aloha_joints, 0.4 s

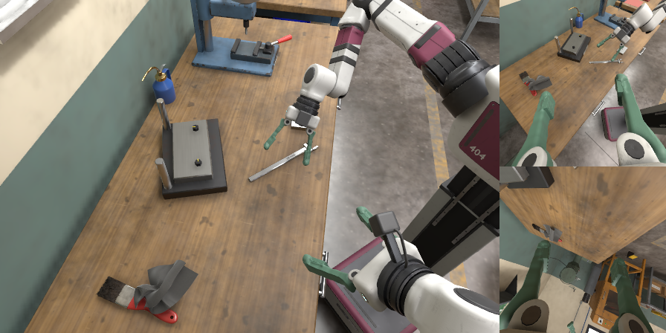R joints -44 93 132 27 -14 25, 368 -363 190, 63 30 -71, -63 74 -24, 100. L joints 74 12 54 -107 102 -39, 526 -42 414, -7 -81 -59, -97 -9 23, 100. Torso joints 846. Camera 762 72 900, -32 -51 -80, -84 54 0
[1.284, 0.214, 0.940, -1.861, 1.772, -0.680, 1.00, -0.760, 1.627, 2.307, 0.476, -0.251, 0.436, 1.00, 0.846]

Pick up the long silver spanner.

[1.282, 0.213, 0.942, -1.862, 1.772, -0.680, 1.00, -0.759, 1.648, 2.377, 0.620, -0.656, 0.621, 1.00, 0.847]
